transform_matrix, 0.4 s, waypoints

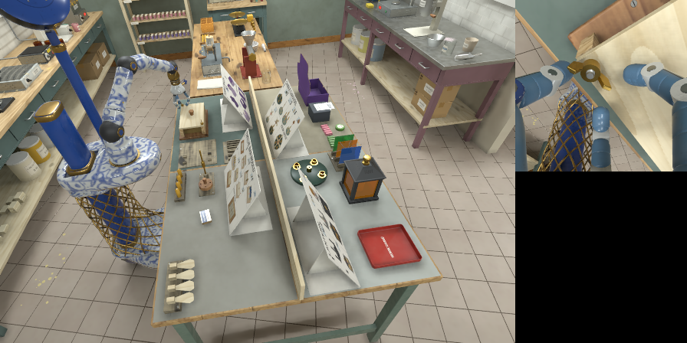R 339 480 104, 0 0 -100, 47 -88 0, 49, tips 0 -36 148, 27 16 147, -27 15 147. Base. Camera 653 -1268 1095, 6 72 -70, 99 -14 -6
matrix: 0.884 0.467 0.003 0.339 0.467 -0.884 0.001 0.480 0.003 0.001 -1.000 0.104; gripper: 0.049; thumb: 0.000 -0.036 0.148; index: 0.027 0.016 0.147; middle: -0.027 0.015 0.147
base: 0.000 0.000 0.000

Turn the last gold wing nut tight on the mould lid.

matrix: 0.891 0.454 0.006 0.328 0.454 -0.891 0.001 0.462 0.006 0.002 -1.000 0.163; gripper: 0.066; thumb: 0.000 -0.044 0.147; index: 0.037 0.022 0.147; middle: -0.037 0.021 0.147
